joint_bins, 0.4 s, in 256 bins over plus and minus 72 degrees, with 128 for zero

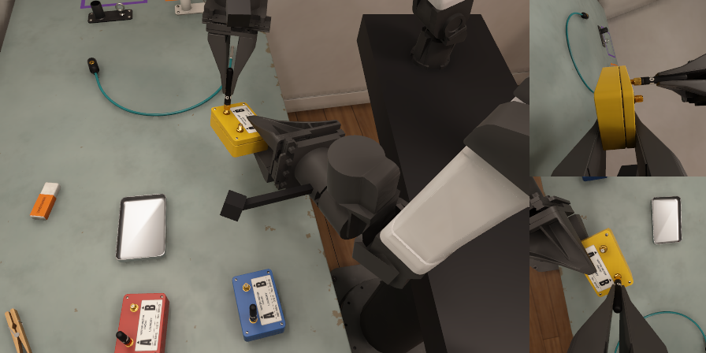R joints 19 14 91 63 78 114, 416 -99 185, 12 25 -96, 99 -8 10, 7. L joints 48 30 142 -74 74 -104, 386 -70 127, 43 -89 -14, -12 -22 97, 27. Camera 381 296 559, -2 -56 -83, -100 2 1

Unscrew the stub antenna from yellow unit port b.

128 131 123 130 129 107 0 128 128 128 127 128 128 59
